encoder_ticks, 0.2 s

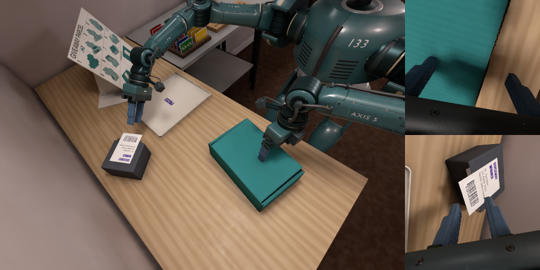R joints 106 47 -110 65 -67 42 67, 698 -325 125, 66 29 -69, 56 43 71, 35. L joints 112 28 -101 105 102 -82 -22, 441 70 95, 13 -1 -99, -98 12 -13, 101. Torso joints 246. Base. Camera 746 175 617, -29 -48 -83, -74 66 -12
3259,2588,791,2784,1286,2527,2810,35,3320,2364,896,3240,3204,1117,1800,101,246,0,0,2048

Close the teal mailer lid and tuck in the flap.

3260,2587,790,2786,1285,2526,2812,35,3306,2362,890,3240,3199,1121,1801,100,246,0,0,2048
